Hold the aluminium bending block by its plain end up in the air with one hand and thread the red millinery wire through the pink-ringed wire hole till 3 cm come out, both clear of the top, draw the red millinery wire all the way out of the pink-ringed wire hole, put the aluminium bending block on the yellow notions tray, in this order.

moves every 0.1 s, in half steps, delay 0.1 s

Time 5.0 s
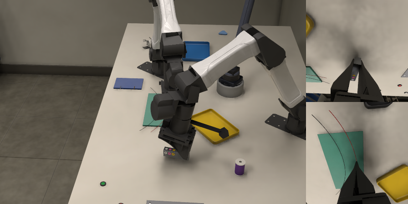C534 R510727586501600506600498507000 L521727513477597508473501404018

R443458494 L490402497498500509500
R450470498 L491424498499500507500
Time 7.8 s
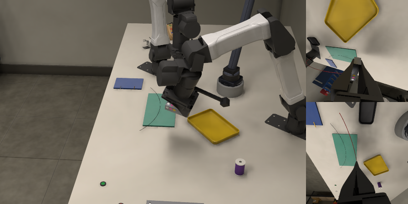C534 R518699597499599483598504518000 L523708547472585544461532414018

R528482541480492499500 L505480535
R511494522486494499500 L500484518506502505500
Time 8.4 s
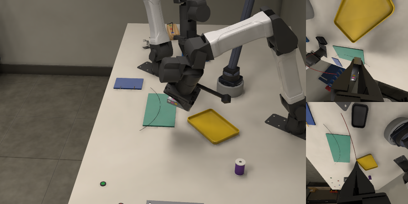C534 R523697602503596472597504523000 L524707551472583549459536416018

hold
L497486510
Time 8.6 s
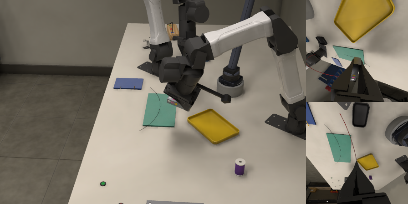C534 R522697601503596472597504523000 L524707551472583549459536416018

hold
hold
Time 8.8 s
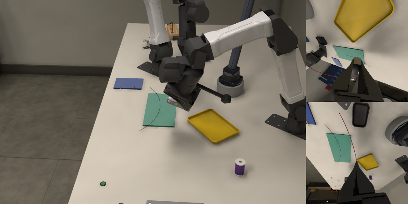C534 R522697601503596472597504522000 L524707551472583549459536416018

hold
hold
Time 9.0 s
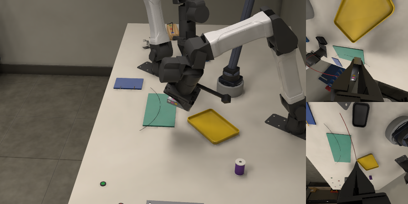C534 R522697601503596472597504522000 L524707551472583549459536416018

hold
hold
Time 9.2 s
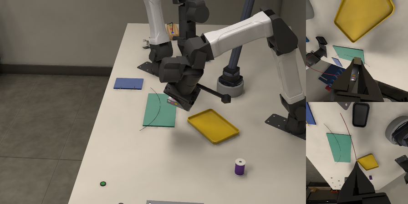C534 R522697601503596472597504522000 L524707551472583549459536416018

hold
hold
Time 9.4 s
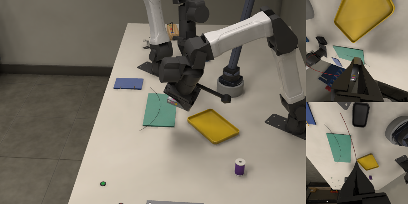C534 R522697601503596472597504522000 L524707551472583549459536416018

L503484513501498506500
L509482515499494504500
L515476520497490503500
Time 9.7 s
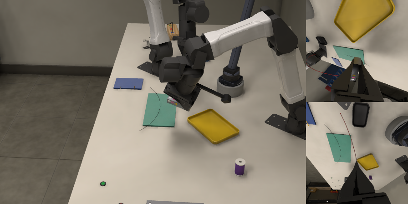C534 R522697601503596472597504522000 L524707552472583549460536416018

L519472524496488505500
L518472522498490506500
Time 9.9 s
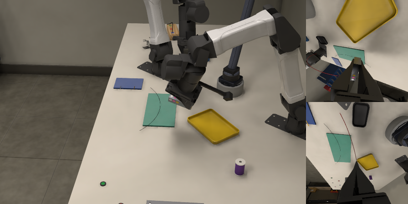C534 R522697601503596472597504522000 L526706553471583547462536415018

L513478519498492506500
L505484509
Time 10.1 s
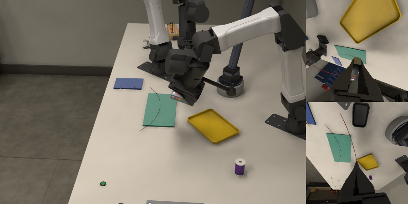C534 R522697601503596472597504522000 L528704555469583546465535413018

hold
L499490504
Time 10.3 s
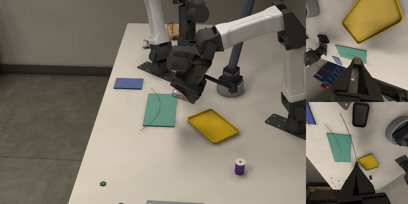C534 R522697601503596472597504522000 L529703556468584545467534412018

hold
hold
L497488503504504508500
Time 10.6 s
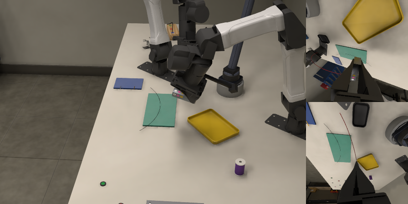C534 R522697601502596472597504522000 L529703556468584545467534412018

L496486502505508512500
L496486505
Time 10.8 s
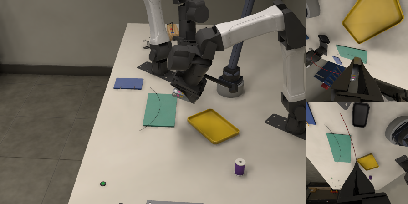C534 R522697601502596472597504522000 L529703556468583546465535413018

hold
hold
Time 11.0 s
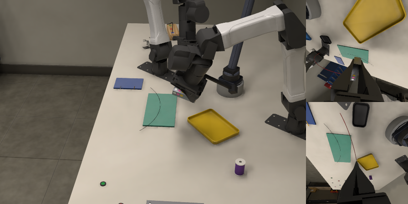C534 R522697601502596472597504522000 L529703557468582547463535414018

L495488496
L495488493502500507500
L495488493
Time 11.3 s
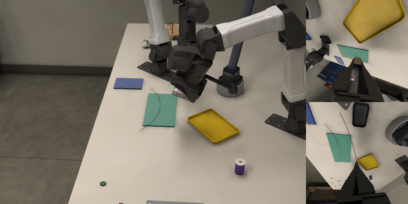C534 R522697601502596472597504522000 L529703556467582547463535414018

hold
hold
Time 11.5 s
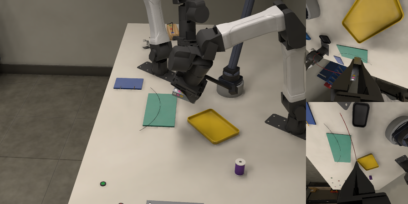C534 R522697601502596472597504522000 L529703555467582547463535414018

hold
L496486505505500507500
L495484509508502506500
L495482512508502506500
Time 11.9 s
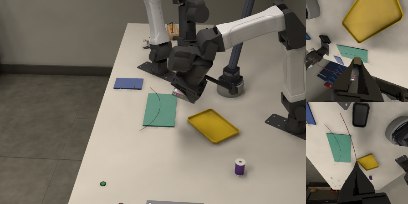C534 R522697601502596472597504522000 L529703556467582547463535414018

L495482512509502508500
L497482510509502508500
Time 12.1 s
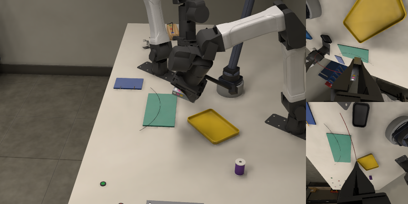C534 R522697601502596472597504522000 L529702556467581549463536415018

L495482512509502508500
hold
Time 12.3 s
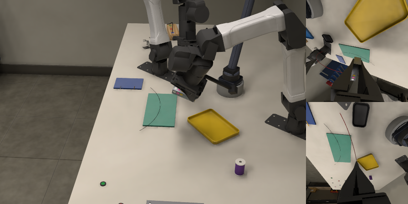C534 R522697601502596472597504522000 L529702557467580551462538416018

L498484506
hold
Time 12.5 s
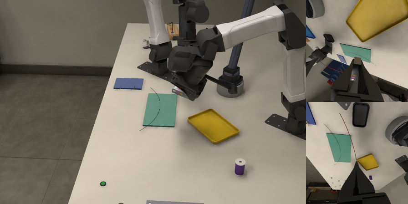C534 R522697601502596472597504522000 L529702558467579552462539416018

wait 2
R502502491503502500500
R503498484504504498500
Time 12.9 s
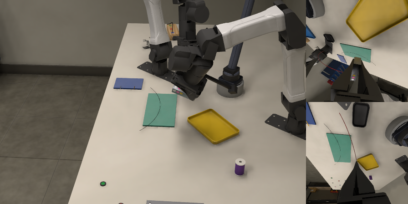C534 R522697601502596472597504522000 L529702558467579552462539416018

R503494477507508495500
R503488474505510494500
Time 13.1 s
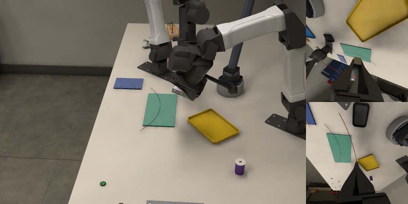C534 R522697600502596474598504521000 L529702558467579552462539416018

R503488474507512495500
R505488475508512494500
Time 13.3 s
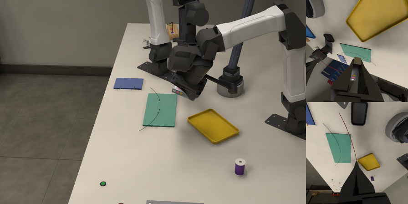C534 R522697598503597476598502518000 L529702558467579552462539416018

R505488475511512493500
R503488474511512493500
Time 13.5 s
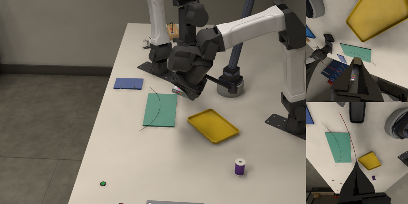C534 R523696596503597478599500515000 L529702558467579552462539416018

R503490474509512495500
R500492474509512495500
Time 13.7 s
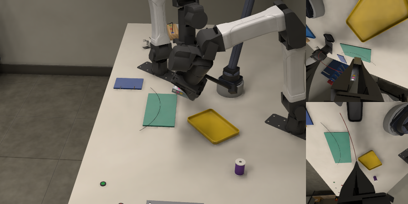C534 R523695594504598481599498512000 L529702558467579552462539416018

R500494474509510495500
R498494475509510495500
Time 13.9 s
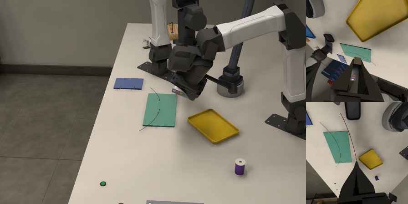C534 R523694592505599483600497508000 L529702558467579552462539416018

R499494479509508495500
R500496484
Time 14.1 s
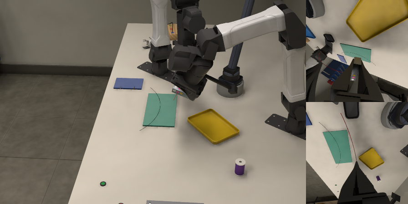C534 R523694589505599486600495505000 L529702558467579552462539416018

R500498490
R499498494501502498500
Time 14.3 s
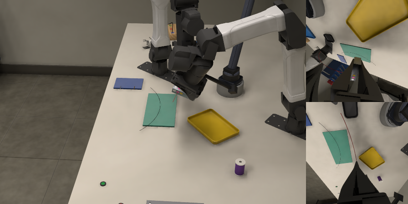C534 R523694588506599488600494503000 L529702558467579552462539416018

R501498496
hold
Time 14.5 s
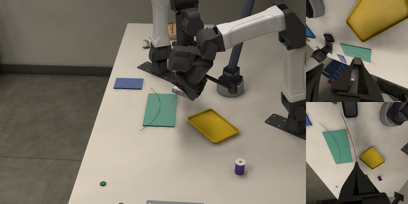C534 R522694588506599488600494503000 L529702558467579552462539416018

R501498498
R501498508496496502500
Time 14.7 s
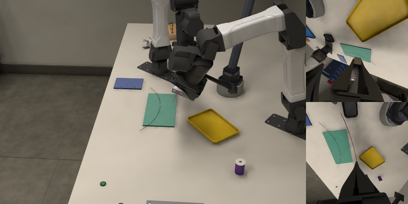C534 R522693588506599489600494503000 L529702558467579552462539416018

R502498520492492504500
R500500534486486507500
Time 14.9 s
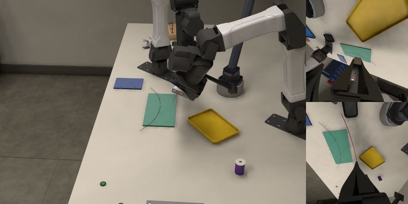C534 R523693588506599488600495504000 L529702558467579552462539416018

R500502544485482509500
R499502548487482510500
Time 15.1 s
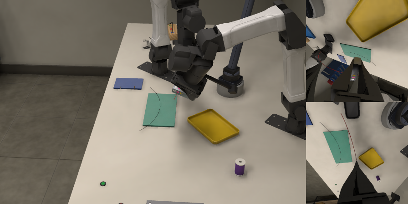C534 R523694591504599484600497509000 L529702558467579552462539416018

R500502547487484510500
R503498547491488508500
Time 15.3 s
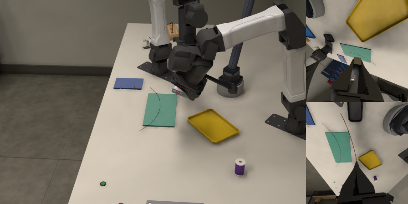C534 R523694596503598480599500514000 L529702558467579552462539416018

R509494546495494506500
R513486544497498503500
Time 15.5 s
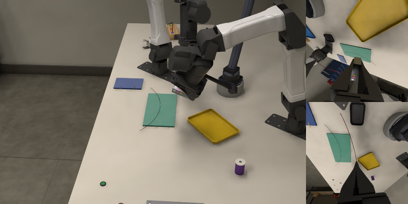C534 R523693600502597477598503518000 L529702558467579552462539416018

R513486537 L497488503
R502500507506504502500 L506494502496502505500
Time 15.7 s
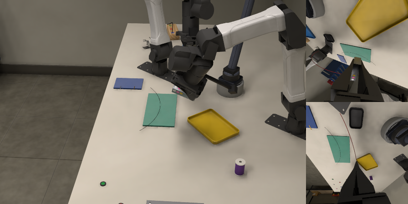C534 R525692603502597476598503519000 L529702558467579552462539416018

R487516471515506504500 L517500498489506504500
R472530446523508503500 L535512490479508503500
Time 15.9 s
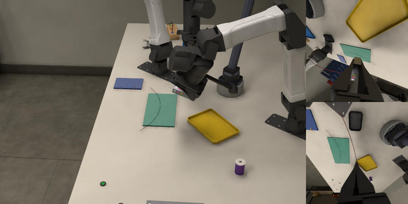C534 R525693604500598479598504518000 L529702558467580551461538416018

R458540432526508500500 L550522487473510501500
R446548427523508498500 L566528487472512500500
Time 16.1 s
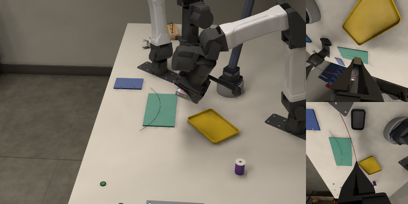C534 R523695600498599485599504517000 L531703556468582547460533414018

R441552428519508495500 L570530488469516500500
R443556443516508493500 L570534478466514500500
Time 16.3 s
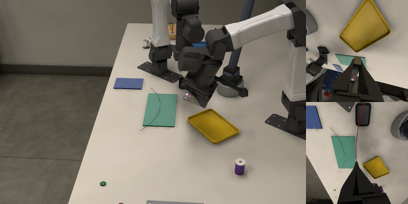C534 R517701593498600496599502513000 L539708554472588538457524413018

R448558460516506493500 L569536474464514499500
R465552476511504493500 L563542471467514499500
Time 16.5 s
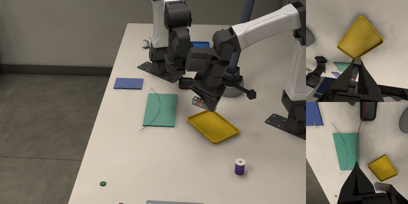C534 R512706588500600502599499510000 L546711552474592528454514412018

R483542489 L553546474472514500500
R494528498 L537546481480510499500
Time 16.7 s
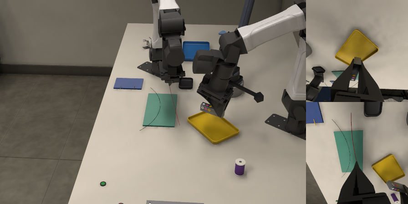C534 R509710586502600504600498509000 L553716549477595520451506413018

L518540491490506500500
R500510503 L504524498496504502500
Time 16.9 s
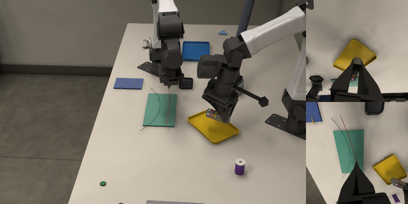C534 R508711586502600504600498509000 L556719548479597516449503414018

hold
L497504500
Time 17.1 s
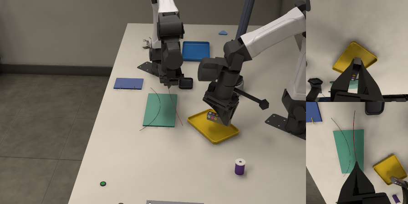C534 R508711586502600504600498509000 L557722547479597515449502414018

hold
hold
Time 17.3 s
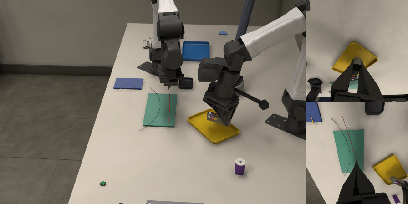C534 R508711586502600504600498509000 L557722547479597515449502414018

hold
hold
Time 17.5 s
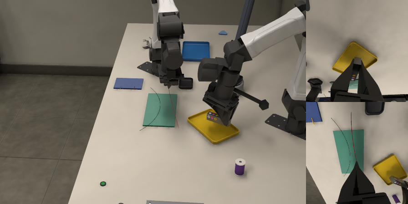C534 R508711586502600504600498509000 L557722547479597515449502414018

hold
hold
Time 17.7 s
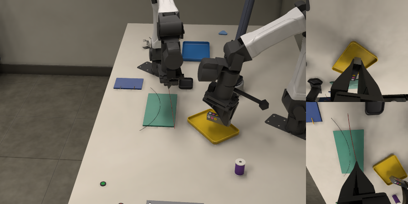C534 R508711586502600504600498509000 L557722547479597515449502414018

hold
hold
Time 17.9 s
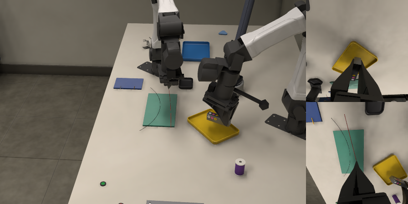C534 R508711586502600504600498509000 L557722547479597515449502414018

hold
hold
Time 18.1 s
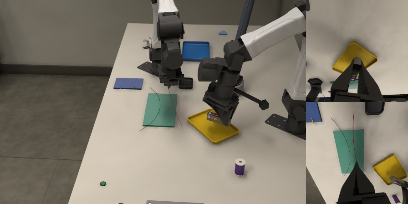C534 R508711586502600504600498509000 L557722547479597515449502414018

hold
hold
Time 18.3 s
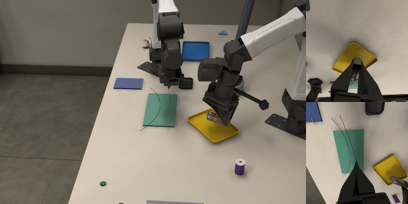C534 R508711586502600504600498509000 L557722548479597515449502414018

hold
hold
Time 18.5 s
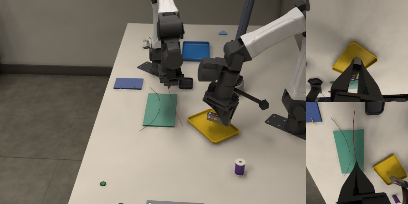C534 R508711586502600504600498509000 L557722548479597515449502414018

hold
hold
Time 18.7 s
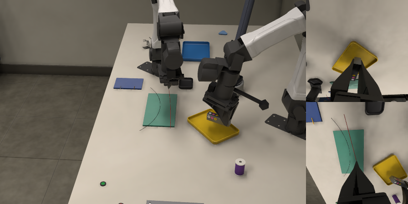C534 R508711586502600504600498509000 L557722548479597515449502414018

hold
hold
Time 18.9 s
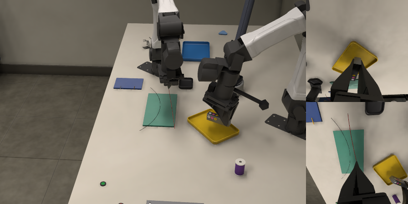C534 R508711586502600504600498509000 L557722548479597515449502414018

hold
hold
